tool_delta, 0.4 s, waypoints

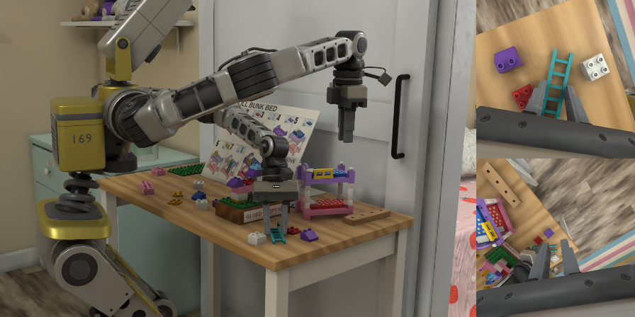R 249 235 1316, 0 100 0, 23 0 -97, 19. L 97 484 1373, 2 94 -34, -100 0 -7, 31. Base. Camera 498, 0 21 98, 100 -1 0

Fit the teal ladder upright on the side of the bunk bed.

R496491495500505493533 L510493456501508477469 B500500500
